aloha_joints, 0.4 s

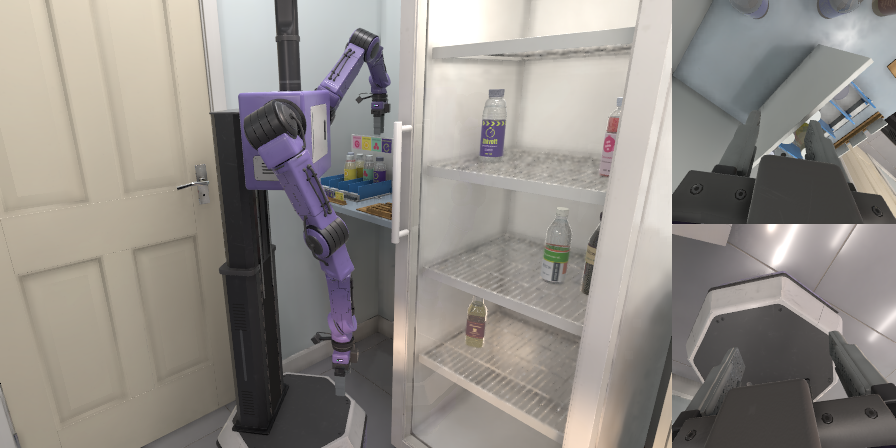R joints 28 -4 38 35 48 27 -93, 199 -90 469, 0 0 -100, 0 -100 0, 94. L joints 149 20 -76 89 50 -79 -73, 239 689 1158, -1 0 -100, -15 -99 1, 50. Torso joints 840. Base. Camera 395 -1203 1341, -18 94 -30, 98 18 -2
[2.603, 0.356, -1.322, 1.554, 0.864, -1.373, -1.279, 0.53, 0.484, -0.063, 0.659, 0.606, 0.846, 0.479, -1.625, 1.00, 0.840, 0.000, 0.000, 0.000]

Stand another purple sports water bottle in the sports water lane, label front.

[2.534, 0.575, -1.056, 1.105, 0.732, -1.512, -1.749, 0.53, 0.488, -0.061, 0.658, 0.614, 0.840, 0.481, -1.618, 1.00, 0.840, 0.000, 0.000, 0.000]
